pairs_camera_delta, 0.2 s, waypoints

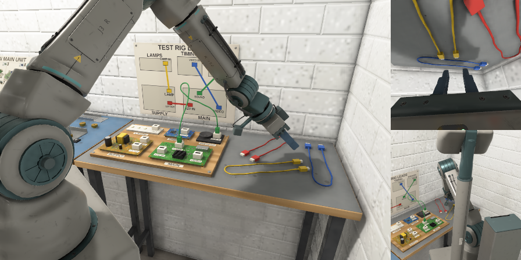R 283 36 736, 71 63 32, -8 -39 92, 29. Base. Camera 1204, -1 -92 -40

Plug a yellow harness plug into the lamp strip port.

position x=+4 y=+8 z=+4 rotation rx=+0.1 ry=+0.2 rz=+0.2 | base forward=+0 left=+0 turn_left=+0.0
